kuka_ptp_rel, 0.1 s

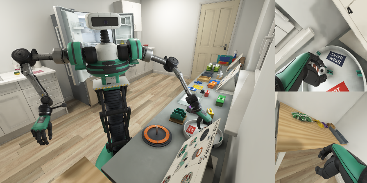R joints 34 99 -81 125 -9 -34 106, 350 -405 136, 18 -2 -98, 97 -17 18, 29, tips 15 25 124, 23 69 125, 7 69 126, -10 40 66, -22 39 60. L joints 33 67 -61 73 37 -37 67, 473 542 50, 0 1 -100, -82 -58 0, 23, tips 15 -27 125, 24 -65 125, 6 -66 125, -10 -40 66, -21 -39 59. Torso joints 399. Base. Camera 1007 -52 674, -87 24 -43, 28 96 -4

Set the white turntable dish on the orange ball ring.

R: GRIP(29.1)
L: GRIP(5.8)
L: SET_thumb({thumb_x 1.0, thumb_y -9.3, thumb_z -3.1})
L: SET_index({index_x -0.9, index_y 4.5, index_z -1.8})
L: SET_middle({middle_x 0.0, middle_y 4.3, middle_z -1.2})
L: SET_ring({ring_x 0.1, ring_y -0.3, ring_z -1.1})
L: SET_little({little_x -0.2, little_y -1.1, little_z -2.0})
